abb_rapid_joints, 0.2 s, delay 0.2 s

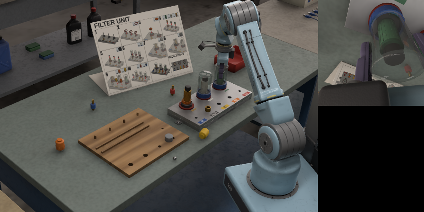R joints 81 43 -23 85 1 65 78, 8 -576 951, 0 0 -100, 43 90 0, 52. Torso joints 511. Base. Camera 802 1040 1918, -26 -80 -55, -96 29 4
MoveAbsJ [81.0,42.9,-23.2,85.4,1.2,65.3,78.0], vmax, fine, tool0;
g_MoveTo 52.1;
Set_torso [511.3];
Set_base [0.0,0.0,0.0];

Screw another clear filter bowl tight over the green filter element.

MoveAbsJ [73.5,44.5,-37.8,89.4,12.6,66.9,117.4], vmax, fine, tool0;
g_MoveTo 43.9;
Set_base [-0.2,-0.1,0.0];
